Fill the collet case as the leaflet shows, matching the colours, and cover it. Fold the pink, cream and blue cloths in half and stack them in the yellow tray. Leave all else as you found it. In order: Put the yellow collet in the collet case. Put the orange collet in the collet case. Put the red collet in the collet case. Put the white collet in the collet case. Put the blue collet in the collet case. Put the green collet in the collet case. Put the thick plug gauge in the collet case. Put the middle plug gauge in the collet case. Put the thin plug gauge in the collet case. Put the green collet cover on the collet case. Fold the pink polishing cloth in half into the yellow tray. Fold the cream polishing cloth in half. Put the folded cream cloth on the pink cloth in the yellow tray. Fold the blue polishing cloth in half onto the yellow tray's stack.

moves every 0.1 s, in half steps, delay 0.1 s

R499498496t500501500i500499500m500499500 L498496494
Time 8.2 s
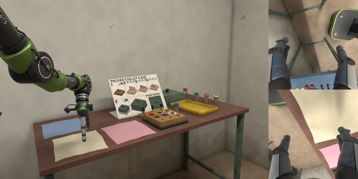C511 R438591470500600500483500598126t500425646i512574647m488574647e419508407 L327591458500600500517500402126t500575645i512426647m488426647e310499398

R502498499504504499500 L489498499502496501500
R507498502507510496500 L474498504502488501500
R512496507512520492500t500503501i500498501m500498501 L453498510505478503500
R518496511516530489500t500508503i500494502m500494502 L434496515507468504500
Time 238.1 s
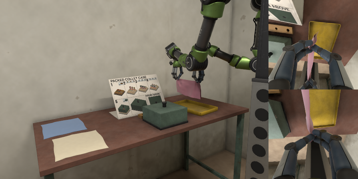C511 R609558588503600501584496554000t500495642i512506645m488507645e695529560 L583558629498600498584503554000t500503641i512491644m488493644e591520539

R486588487 L484586488
R488584489 L488582489
R491574492 L491574490
R496566493 L494566493
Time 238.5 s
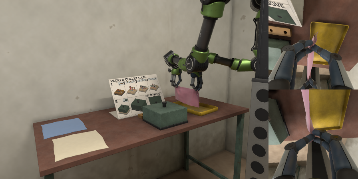C511 R606572587504600501584496554000t500495642i512506645m488507645e697529560 L580572628498600498584503554000t500503641i512491644m488493644e591521536

R498554494 L496554495
R501546496 L499544496
R502536499 L502534499
R507530502 L507528502
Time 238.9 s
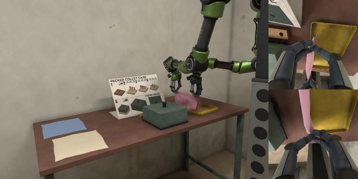C511 R606582586503600501584496554000t500495642i512506645m488507645e697529559 L579582627498600498584503554000t500503641i512491644m488493644e591522536

R510524505 L510524505
R514522506 L515522508
R519520509 L520520511
R522520510 L522520512
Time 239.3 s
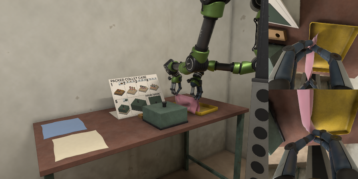C511 R607587587503600501584497554000t500495642i512506645m488507645e698529559 L580587628498600498584503554000t500503641i512491644m488493644e591521537

R527520513 L525520514
R527522515 L527520513
R527522515 L527522513
R527522515 L527522515
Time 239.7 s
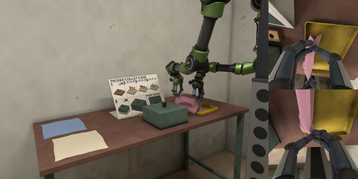C511 R611590589503600501584497554000t500495642i512506645m488507645e700529558 L584590630497600498584503554000t500503641i512491644m488493644e592520539

R527524515 L527524515
R528526517 L528524517
R530528516 L528526517
R530528516 L530528516
